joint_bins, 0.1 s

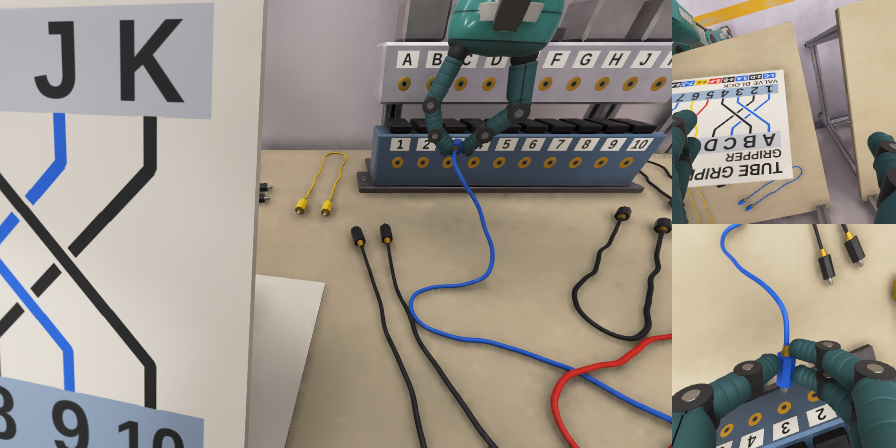R joints 106 56 -97 95 106 -70 -12, 490 -150 115, 2 5 -100, 37 93 5, 7, tips 0 -11 143, 12 12 145, -12 13 145. L joints 79 116 -37 108 122 -115 -82, 266 449 371, -1 1 -100, 30 95 1, 126, tips 0 75 145, 12 -74 147, -12 -74 147. Torso joints 482. Base. Head 0 36. Camera 196 0 203, 81 0 -58, 0 -100 0

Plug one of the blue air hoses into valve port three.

126 130 130 129 128 127 115 0 128 128 128 128 128 128 128 128 128 128 128 128 128 128 128 128 255 128 128 128 128 128 128 128 128 128 128 128 128 128 128 128
